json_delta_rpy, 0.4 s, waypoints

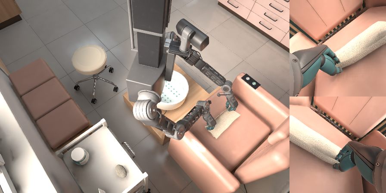R 472 32 185, 3 -3 -100, 82 -57 4, 4, tips 17 35 125, 21 55 126, 4 53 125, -13 52 122. L 602 222 183, 2 -2 -100, -83 56 -3, 5, tips 15 -35 125, 21 -56 126, 3 -54 125, -13 -52 122. Base. Camera 189 -717 1796, -15 46 -87, 96 29 -1

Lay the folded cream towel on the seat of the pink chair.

{"right": {"position": {"x": -1.0, "y": 0.1, "z": 0.1}, "rotation": {"roll": 0.0, "pitch": 0.1, "yaw": 0.0}, "grip": 0.43, "thumb": {"thumb_x": -2.7, "thumb_y": -16.7, "thumb_z": -1.0}, "index": {"index_x": -1.0, "index_y": 19.8, "index_z": -0.8}, "middle": {"middle_x": -0.3, "middle_y": 21.8, "middle_z": -0.4}, "ring": {"ring_x": 0.3, "ring_y": 22.1, "ring_z": -0.1}}, "left": {"position": {"x": 0.0, "y": -0.8, "z": 0.2}, "rotation": {"roll": -0.1, "pitch": 0.1, "yaw": 0.0}, "grip": 0.43, "thumb": {"thumb_x": -0.6, "thumb_y": 16.5, "thumb_z": -0.5}, "index": {"index_x": 0.0, "index_y": -18.9, "index_z": -0.6}, "middle": {"middle_x": 1.0, "middle_y": -20.7, "middle_z": 0.0}, "ring": {"ring_x": 0.2, "ring_y": -22.2, "ring_z": -0.2}}}
